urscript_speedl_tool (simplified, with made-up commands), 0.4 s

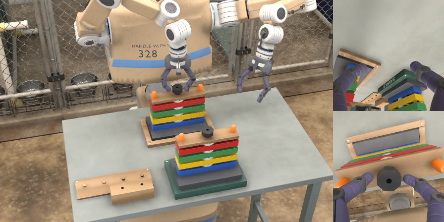R 30 1117 1474, 0 100 0, -100 0 2, 48, tips 0 -33 146, 0 32 146. L 301 1174 1508, -27 91 -30, 75 0 -66, 70, tips 0 44 146, 0 -43 147. Base. Camera 2168, -1 64 77, 100 1 0

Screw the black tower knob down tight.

right: speedl(in_tool([0.001, 0.001, -0.001, 0.00, 0.00, -1.97]), a=5)
right: rq_move(157)
right: set_thumb([0.000, 0.000, 0.000])
right: set_index([0.000, 0.000, 0.000])
left: speedl(in_tool([0.000, 0.000, 0.000, 0.00, 0.00, 0.00]), a=5)
left: rq_move(115)
left: set_thumb([0.000, 0.000, 0.000])
left: set_index([0.000, 0.000, 0.000])
set_base([0.000, 0.000, 0.000])
